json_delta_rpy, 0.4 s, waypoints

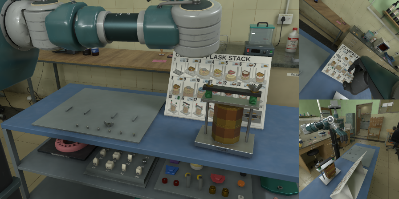R 468 -398 1196, -1 -1 -100, 100 -6 -1, 19, tips 15 23 124, 15 70 125, 6 44 75, -10 40 66, -21 39 59. Base. Camera -450 -585 1397, 86 29 -41, 31 -95 -2

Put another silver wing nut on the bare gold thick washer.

{"arm": {"position": {"x": -14.1, "y": 116.4, "z": -95.6}, "rotation": {"roll": 0.0, "pitch": 0.0, "yaw": 1.6}, "thumb": {"thumb_x": 0.1, "thumb_y": -0.1, "thumb_z": 0.0}, "index": {"index_x": -0.4, "index_y": -0.3, "index_z": -0.1}, "middle": {"middle_x": -0.1, "middle_y": -0.8, "middle_z": -0.8}, "ring": {"ring_x": -0.1, "ring_y": 0.1, "ring_z": 0.3}, "little": {"little_x": -0.4, "little_y": 0.0, "little_z": -0.3}}, "base": {"forward": 0.1, "left": 0.0, "turn_left": 0.0}}
